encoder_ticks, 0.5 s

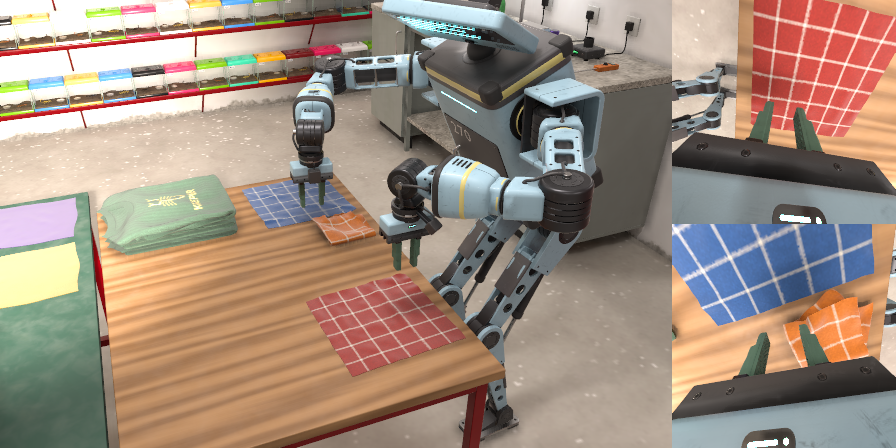R joints 112 33 -100 96 85 -79 -20, 518 -154 856, 1 0 -100, -99 10 -1, 42. L joints 111 60 -91 114 86 -87 -37, 456 295 909, 0 0 -100, 100 -1 0, 29. Torso joints 417. Base. Camera 1020 1329 1693, -31 -81 -50, -93 37 -2
3322,2427,914,3143,3014,1154,1818,42,3314,2730,1018,3346,3031,1054,1633,29,417,0,0,2048

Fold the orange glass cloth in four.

3326,2491,921,3274,2999,1138,1976,45,3315,2730,1018,3346,3031,1054,1633,29,417,0,0,2048
